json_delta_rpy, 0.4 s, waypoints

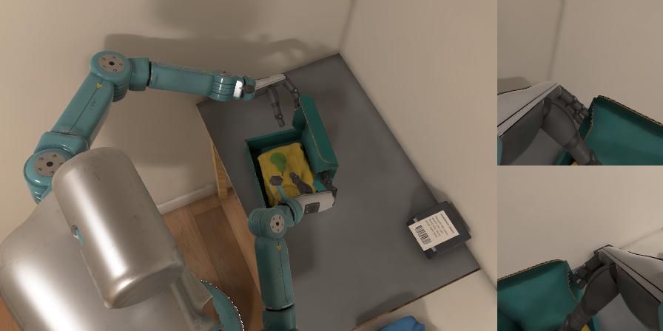R 542 -60 211, 72 48 -50, 55 -83 0, 66, tips 7 -25 117, 23 59 128, 4 53 125. L 656 137 212, 21 -84 -50, -97 -25 0, 63, tips 8 24 117, 22 -57 127, 4 -52 126. Base. Camera 89 -273 1254, 30 32 -90, 73 -68 0

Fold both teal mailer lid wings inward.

{"right": {"position": {"x": -0.4, "y": 2.1, "z": -0.9}, "rotation": {"roll": 0.0, "pitch": 0.0, "yaw": 0.5}, "grip": 0.68, "thumb": {"thumb_x": 0.0, "thumb_y": -0.6, "thumb_z": -0.3}, "index": {"index_x": 0.0, "index_y": -1.0, "index_z": 0.0}, "middle": {"middle_x": 0.1, "middle_y": -0.1, "middle_z": -0.1}}, "left": {"position": {"x": -3.0, "y": -1.6, "z": -0.1}, "rotation": {"roll": 0.3, "pitch": 0.4, "yaw": -1.0}, "grip": 0.65, "thumb": {"thumb_x": -0.3, "thumb_y": -0.4, "thumb_z": 0.6}, "index": {"index_x": -0.3, "index_y": 3.3, "index_z": -0.6}, "middle": {"middle_x": 0.0, "middle_y": 0.1, "middle_z": 0.0}}, "base": {"forward": 0.1, "left": 0.0, "turn_left": 0.0}}
